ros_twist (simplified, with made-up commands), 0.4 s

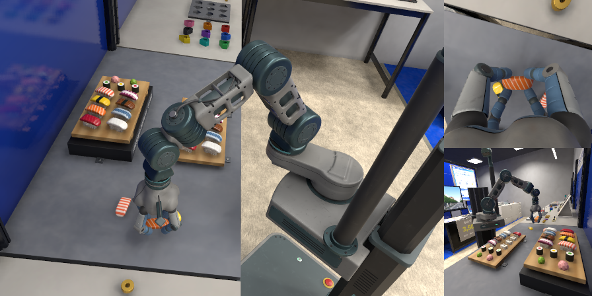R 314 463 862, 0 1 -100, 99 16 0, 43, tips 0 -29 157, 29 0 157, 0 32 157, -32 0 158. Base. Camera -125 830 1660, 44 -60 -67, -72 -68 13

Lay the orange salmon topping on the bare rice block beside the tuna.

twist: {linear: {x: 0.127, y: -0.183, z: 0.060}, angular: {x: -0.01, y: 0.01, z: -0.30}}
gripper: {position: 0.028}
thumb: {thumb_x: 0.000, thumb_y: 0.000, thumb_z: 0.000}
index: {index_x: 0.000, index_y: 0.000, index_z: 0.000}
middle: {middle_x: 0.000, middle_y: 0.000, middle_z: 0.000}
ring: {ring_x: 0.000, ring_y: 0.000, ring_z: 0.000}
cmd_vel: {linear: {x: 0.000, y: 0.000}, angular: {z: 0.000}}
